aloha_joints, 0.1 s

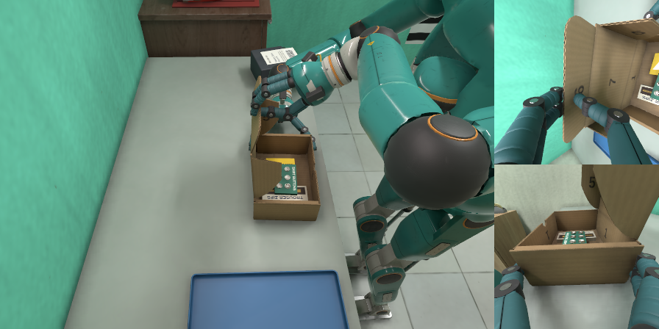R joints 26 39 -33 89 118 -55 4, 408 -55 835, 4 96 -26, 100 -4 1, 126, tips 0 -80 142, 12 81 141, -12 82 142. L joints 96 48 -81 130 39 -91 104, 476 52 1050, 80 -6 -59, -59 2 -80, 0, tips 0 4 143, 12 -10 148, -12 -10 147. Torso joints 486. Base. Camera 514 585 1500, -1 -65 -76, -100 2 0
[1.678, 0.831, -1.414, 2.275, 0.677, -1.587, 1.815, 0.00, 0.000, 0.004, 0.143, 0.012, -0.010, 0.148, -0.012, -0.010, 0.147, 0.457, 0.685, -0.583, 1.559, 2.059, -0.965, 0.071, 1.00, 0.000, -0.080, 0.142, 0.012, 0.081, 0.141, -0.012, 0.082, 0.142, 0.486, 0.000, 0.000, 0.000]

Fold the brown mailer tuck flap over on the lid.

[1.628, 0.784, -1.510, 2.305, 0.412, -1.659, 1.894, 0.00, 0.000, -0.022, 0.127, 0.012, 0.018, 0.130, -0.012, 0.017, 0.132, 0.461, 0.685, -0.582, 1.554, 2.061, -0.974, 0.065, 1.00, 0.000, -0.067, 0.147, 0.012, 0.067, 0.147, -0.012, 0.073, 0.145, 0.486, 0.000, 0.000, 0.000]
